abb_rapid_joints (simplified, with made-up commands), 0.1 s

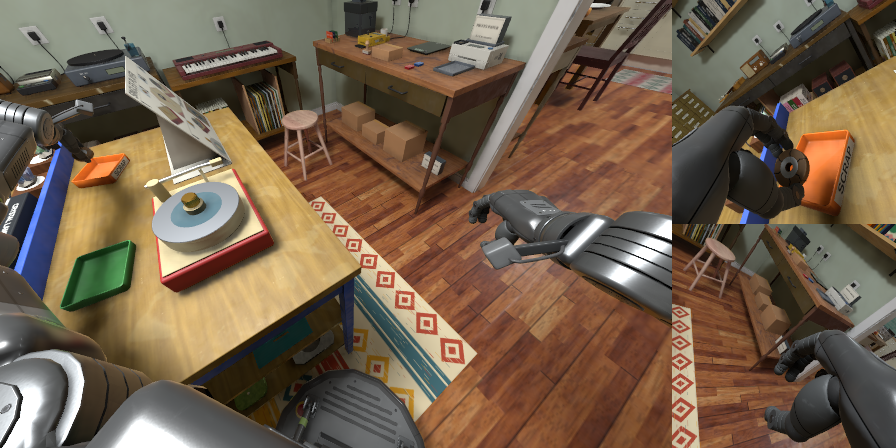R joints 72 49 -55 136 40 -84 54, 465 -131 74, 29 6 -96, 90 32 29, 36, tips 15 21 124, 24 72 125, 6 73 125, -10 40 66, -21 39 60. L joints 95 84 -78 45 49 -45 42, 407 896 108, 17 35 -92, -35 -86 -38, 38, tips 15 -20 124, 24 -73 125, 6 -73 125, -10 -43 56, -22 -42 51. Torso joints 188. Base. Camera 137 21 419, 59 26 -77, 34 -94 -6
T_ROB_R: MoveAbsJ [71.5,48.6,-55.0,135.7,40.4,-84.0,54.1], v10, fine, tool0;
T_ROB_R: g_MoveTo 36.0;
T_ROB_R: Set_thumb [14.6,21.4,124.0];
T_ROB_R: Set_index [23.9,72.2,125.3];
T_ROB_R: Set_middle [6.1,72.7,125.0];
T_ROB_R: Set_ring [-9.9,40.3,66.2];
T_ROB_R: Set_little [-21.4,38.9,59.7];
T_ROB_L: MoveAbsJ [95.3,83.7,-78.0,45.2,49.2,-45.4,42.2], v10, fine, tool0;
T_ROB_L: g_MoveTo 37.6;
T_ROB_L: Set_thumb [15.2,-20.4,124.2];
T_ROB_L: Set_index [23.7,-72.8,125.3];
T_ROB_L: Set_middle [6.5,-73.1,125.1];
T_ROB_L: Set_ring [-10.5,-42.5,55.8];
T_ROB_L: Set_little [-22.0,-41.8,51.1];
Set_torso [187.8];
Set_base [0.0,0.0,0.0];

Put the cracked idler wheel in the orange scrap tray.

T_ROB_R: MoveAbsJ [72.2,47.1,-50.7,137.6,41.8,-88.2,53.1], v200, fine, tool0;
T_ROB_R: g_MoveTo 36.1;
T_ROB_R: Set_thumb [14.7,21.2,124.0];
T_ROB_R: Set_index [23.9,72.2,125.4];
T_ROB_R: Set_middle [6.2,72.9,125.0];
T_ROB_R: Set_ring [-9.9,40.2,65.6];
T_ROB_R: Set_little [-20.7,38.8,59.0];
T_ROB_L: MoveAbsJ [91.3,85.5,-68.2,47.6,48.0,-47.6,40.2], v400, fine, tool0;
T_ROB_L: g_MoveTo 23.1;
T_ROB_L: Set_thumb [15.9,-32.6,122.1];
T_ROB_L: Set_index [22.8,-66.7,124.3];
T_ROB_L: Set_middle [6.5,-67.1,123.0];
T_ROB_L: Set_ring [-10.7,-42.8,55.5];
T_ROB_L: Set_little [-21.3,-40.8,51.8];
Set_torso [165.3];
